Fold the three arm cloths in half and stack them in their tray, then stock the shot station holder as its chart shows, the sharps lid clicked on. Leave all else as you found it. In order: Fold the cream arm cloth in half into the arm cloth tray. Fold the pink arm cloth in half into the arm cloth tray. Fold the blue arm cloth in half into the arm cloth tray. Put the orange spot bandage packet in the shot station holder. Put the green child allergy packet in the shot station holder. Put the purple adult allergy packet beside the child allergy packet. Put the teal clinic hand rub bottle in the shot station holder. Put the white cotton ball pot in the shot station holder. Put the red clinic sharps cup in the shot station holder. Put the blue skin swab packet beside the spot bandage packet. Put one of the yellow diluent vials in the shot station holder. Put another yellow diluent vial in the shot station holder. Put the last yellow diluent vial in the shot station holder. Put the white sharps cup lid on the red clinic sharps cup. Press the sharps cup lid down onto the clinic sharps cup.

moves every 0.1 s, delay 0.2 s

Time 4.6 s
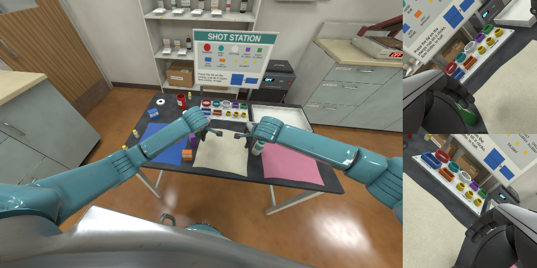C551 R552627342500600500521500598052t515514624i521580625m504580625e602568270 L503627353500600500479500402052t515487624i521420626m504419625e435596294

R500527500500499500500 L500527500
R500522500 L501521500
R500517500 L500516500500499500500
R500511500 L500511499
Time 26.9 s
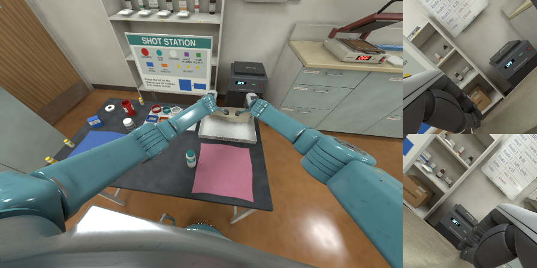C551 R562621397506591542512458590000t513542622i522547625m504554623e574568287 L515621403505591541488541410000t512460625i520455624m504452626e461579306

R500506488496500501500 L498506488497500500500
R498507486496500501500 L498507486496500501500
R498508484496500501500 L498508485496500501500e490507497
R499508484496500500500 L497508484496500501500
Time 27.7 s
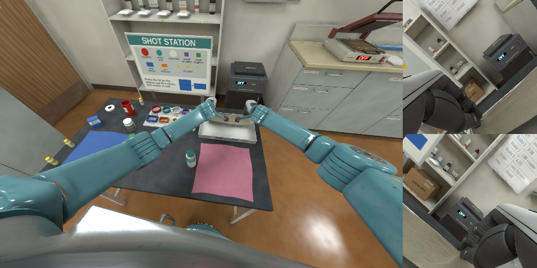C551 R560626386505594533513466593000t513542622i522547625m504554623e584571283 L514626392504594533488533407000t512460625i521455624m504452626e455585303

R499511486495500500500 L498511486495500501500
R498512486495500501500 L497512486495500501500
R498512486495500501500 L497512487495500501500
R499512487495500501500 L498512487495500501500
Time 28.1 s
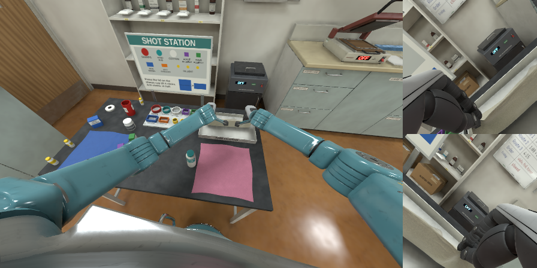C551 R559631380504596527513473595000t513543622i522547625m504554623e587573280 L513631386504596526488527404000t512460625i521455624m504452626e453588301

R499513487495500500500 L498512488495500501500
R499514488495500500500 L498514488495500501500
R499514489496500500500e502501498 L498514489496500500500
R499513490497500501500 L499514490497501500500
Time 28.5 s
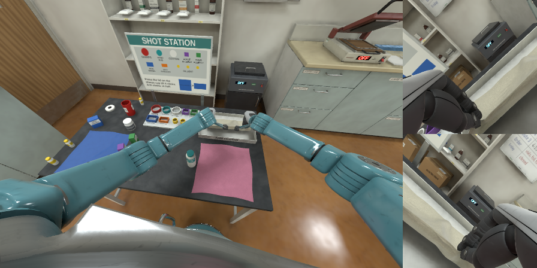C551 R559635375503598521514479597000t513543622i522547625m504554623e588574279 L512635381503598520488521403000t512460625i521455624m504452626e452591299

R500512492497500501500 L499512492497501500500
R500510494 L499511494
R500507497 L499507496
R499505498 L499505498499500501500
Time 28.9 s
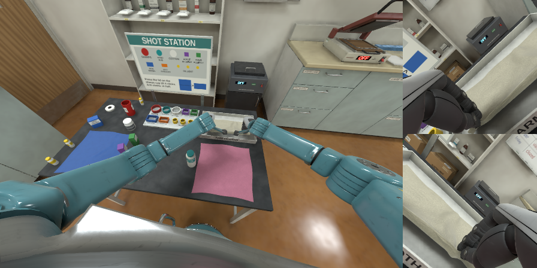C551 R558642369502599515514485598000t513543622i522547625m504554623e589576278 L512642375502599514487515402000t512460625i521455624m504452626e451593297

hold
L500501500500500500500
hold
hold
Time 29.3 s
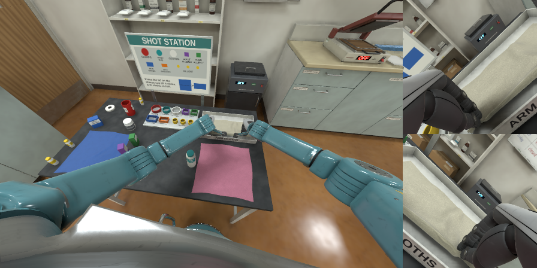C551 R558644368502599514514486598000t513543622i522547625m504554623e589577277 L511644374502599513487513402000t512460625i521454624m504452626e451593296

hold
Rt506525488i496481490m501495498 Lt507467484i498515492m501511493
Rt504510496i499496498m500501500 Lt505484493i500500499m500500497
Rt503493501i500511500m500508501 Lt503505499i501487501m500487500
Rt503486502i500516501m500510502 Lt503513500i501482502m501484500
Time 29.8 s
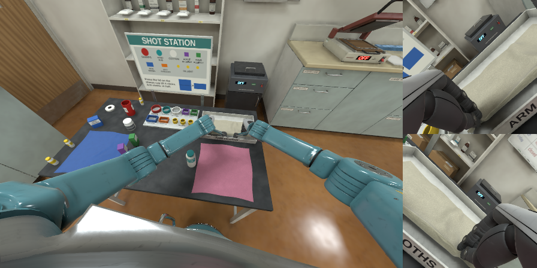C551 R558644368502599514514485598000t513543622i522547625m504554623e589577277 L511644374502599513487514402000t512460625i521454624m504451626e451593296

Rt504483503i499517500m500508502 Lt505514500i500481501m501487499
Rt501489501i499510500 Lt501509500i499490500m500494499
Rt500497500i499503500m500501500 Lt500502500i499497500m500499500
Lm500501500
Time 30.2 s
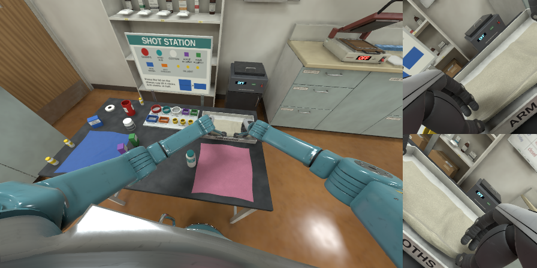C551 R558644368502599514514485598020t515530624i522564625m504565625e589576277 L511644374502599513487513402020t516471624i521436625m504434625e451593296

Ri500499500
Li500501500
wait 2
R500498500499500500500 L500498500t500501500
R500496500t500498500i500502500m500502500 L500496500t500502500i500498500m500498500
R500492500499500500500 L500492500499500500500
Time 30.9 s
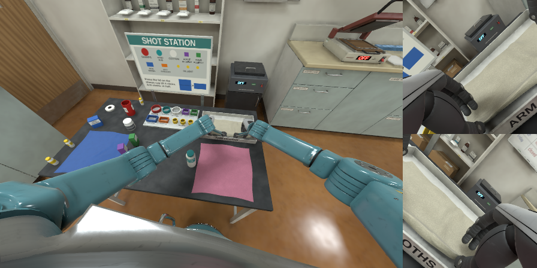C551 R558644368502599514514486598021t515528624i521565625m504565625e589577277 L511644374502599513487514402021t515471624i521435625m504435625e451593296

R500489499498500500500t500497500i500503500m500503500 L500488500498500500500t500503500i500497500m500497500
R501484499498500500500t500497500i500503500m500503500 L500483499498500501500t500503500i500497500m500497500
R501480498498500500500t500497500i500503500m500503500 L500480498497500501500
R500476496497500501500t500495500i500504500m500505500 L500477496497500500500t500505500i500495500m500496500
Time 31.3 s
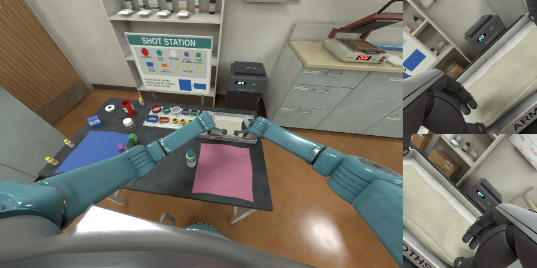C551 R558640368502599512514488598026t515526624i521568625m504568625e590575278 L511640374502599512487512402026t515474624i521433625m504432625e451593297

R499475494496500501500t500497500m500503500 L500475494496500500500t500503500i500497500m500498500e496494507
R500474492496500500500t500494500i500505500m500506500 L499474492496500501500t500506500i500494500m500494500e496493508
R500475491495500500500t500497500i500503500m500502500 L499474492496500501500t500502500i500498500m500498500
R500477492496500501500t500494500i500505500m500505500 L500477491496500501500t500506500i500494500m500494500
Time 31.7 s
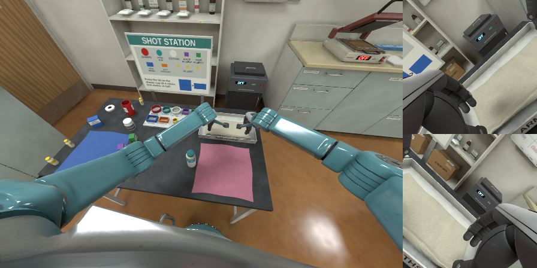C551 R558631366502600509514491599034t515522624i521572625m504572625e594571278 L511632372502600508487508401034t515478624i521428625m504429625e449591299

R499480492496500501500t500498500i500502500m500502500e508487501 L500480492496500501500t500502500i500498500m500498500
R500483493497500500500t500495500i500504500m500505500 L500484493497500500500t500505500i500495500m500495500
R500487495497500500500t500498500i500502500m500502500 L500487495498500500500t500502500i500498500m500498500
R500491497t500497500i500503500m500503500 L500491497498500500500t500504500i500497500m500497500
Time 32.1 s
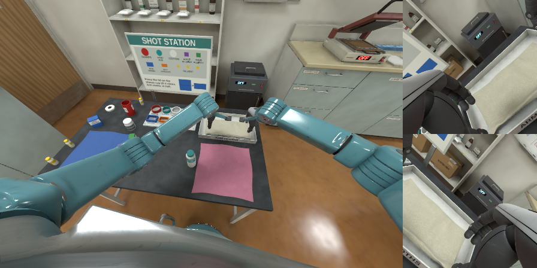C551 R558621362501600502514497599045t515517624i521577625m504577625e598566278 L511621368500600502487502401044t515483624i521423625m504423625e449589301

R500495498 L500494498
R500498499
R500499500
hold
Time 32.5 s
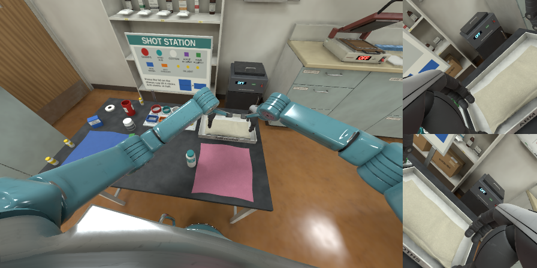C551 R558617361501600500514499599051t515514624i521580625m504580625e599563278 L511617367501600500487500401051t515486624i521420625m504420625e449588302

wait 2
R500500497 L500500498
R500500494 L500500495
R500500490 L499500490
R499500485 L499500485
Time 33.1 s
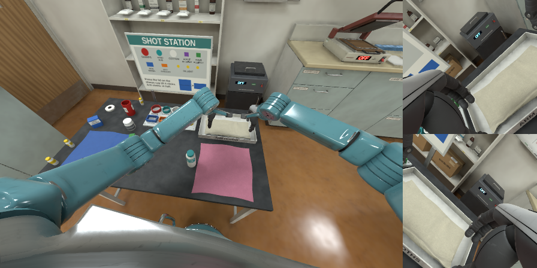C551 R558617360501600500514499599051t515514624i521580625m504580625e599563278 L511617367501600500487500401052t514487624i521420625m504420625e449588302

R498500479 L498500479
R498500474 L498500475
R498500469 L497500470
R498500465e516500485 L497500466
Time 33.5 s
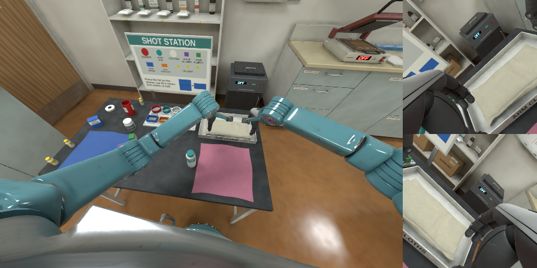C551 R557617354501600501514499599051t515514624i521580625m504580625e603564275 L511617361501600500487500401052t514487624i521420625m504420625e447591299

R497500462e516499484 L497500463
R497500461499501500500e515501484 L497500462499501501500
R497501461e513503484 L496500462
R497503462e512504484 L496502462
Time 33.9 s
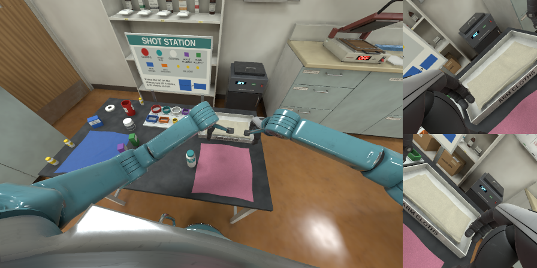C551 R556617340501600501514499599051t515514624i521580625m504580625e610565269 L509617347501600500487500401052t514487624i521420625m504420625e443596294

R496508466e508506486 L495508465
R494516469 L494516469
R493524476 L493524477e484510483
R494531482 L494531483e484508484
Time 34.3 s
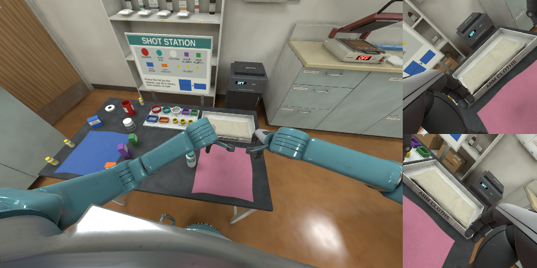C551 R555618324501600500515499599051t515514624i521580625m504580625e614567262 L508619331500600500486500401052t514487624i521420625m504420625e440601288

R496535490 L496535490500500500500
R498536496 L498535495
R499533499 L499533499
R499528500 L500529500
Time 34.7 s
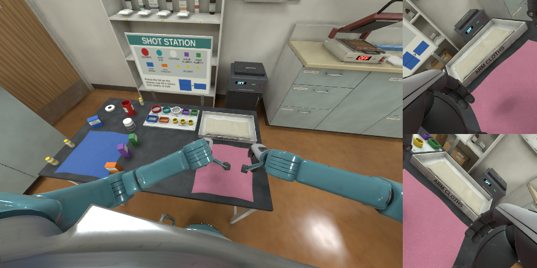C551 R553630317501600500515500599051t515514624i521580625m504580625e614573258 L505630323500600500486500401052t514487624i521420625m504420625e434605280

R500523500 L500523500
R501518500e497504499 L500518500
R500513500e498502500 L500512500
R500507501e499502500 L500508500
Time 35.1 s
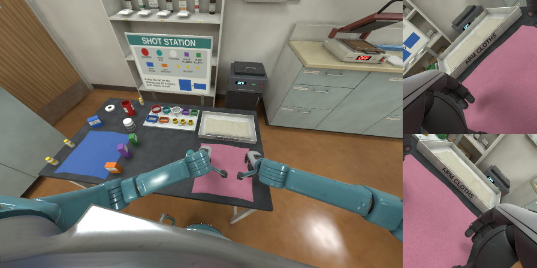C551 R552642316501600500515500599051t515514624i521580625m504580625e611578256 L505643323500600500486500401052t514487624i521420625m504420625e432606276

R500504500e500502500
hold
hold
hold
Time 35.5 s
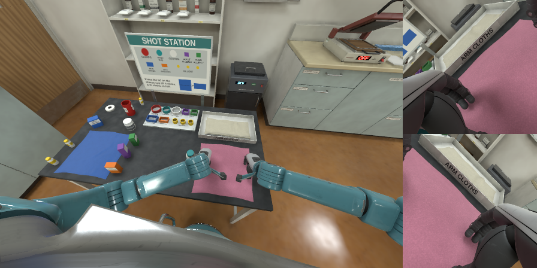C551 R552646316501600500515500599051t515514624i521580625m504580625e610579256 L505646323500600500486500401052t514487624i521420625m504420625e432607275

hold
R500501500 L500501500
R500502500 L500502500
R500503500 L500503500
R500503500 L500503500
R500503500 L500504500
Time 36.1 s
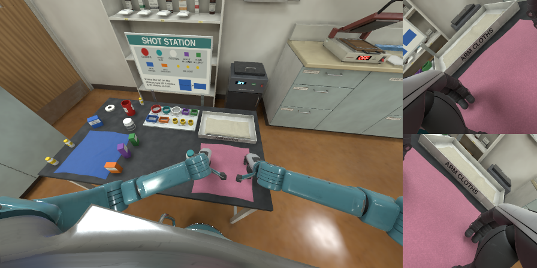C551 R552647316501600500515500599051t515514624i521580625m504580625e610579256 L505647323500600500486500401052t514487624i521420625m504420625e432607275

R500503500 L500504500
R500504500 L500503500
R500504500 L500503500
R500504499 L500504500
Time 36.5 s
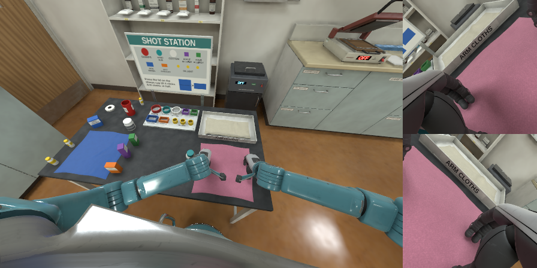C551 R553648316501600500515500599051t515514624i521580625m504580625e610580256 L505648323500600500486500401052t514487624i521420625m504420625e432607275

R500504499 Lt501500500
hold
L500503499
Rt501500500 Lm500499500
R500503499t501500501 Lm500499500
Rt501506500i500495500m500495500 Lt501495500i500505500m500504500
Rt501505500 L500503500
Rt501505500i500495500
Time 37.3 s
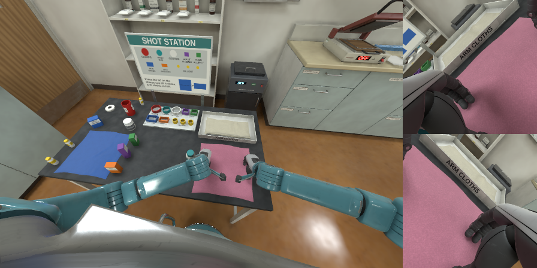C551 R553648317501600500515500599052t514513624i521580625m504580625e610580256 L505648323500600500486500401052t514487624i521420625m504420625e432607275

Rt501500500i500495500m500495500 Lt501495500i500505500m500505500
Ri500495500m500495500
Ri500495500m500495500 L500504499m500505500
Ri500495500m500495500 Lt500495500i500505500m500505500
